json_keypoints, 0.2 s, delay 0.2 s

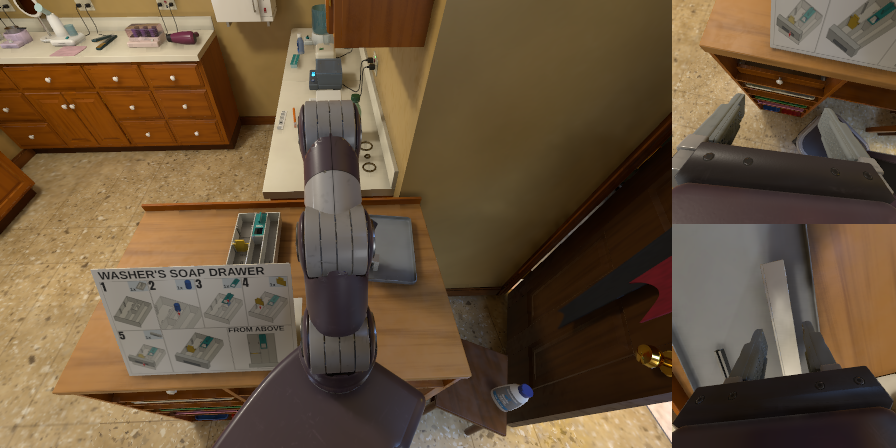R 207 -486 81, -23 -13 -96, -45 89 -1, 46. L 332 192 136, 47 -45 -75, -77 -63 -11, 94. Base. Head -57 51. Camera -18 -65 791, 35 -53 -77, -84 -55 0
{"right": {"points": [234.5, -470.3, 196.5, 221.6, -514.8, 81.1, 191.7, -456.2, 80.6]}, "left": {"points": [275.2, 246.8, 227.0, 288.2, 156.5, 130.4, 376.0, 228.2, 142.6]}, "base": [0.0, 0.0, 0.000], "head": [-0.990, 0.885]}

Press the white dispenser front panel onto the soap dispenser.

{"right": {"points": [242.8, -466.8, 170.7, 229.9, -511.1, 55.1, 200.0, -452.6, 54.7]}, "left": {"points": [275.9, 246.9, 226.7, 289.0, 156.6, 130.1, 376.8, 228.3, 142.2]}, "base": [0.1, -0.1, 0.000]}
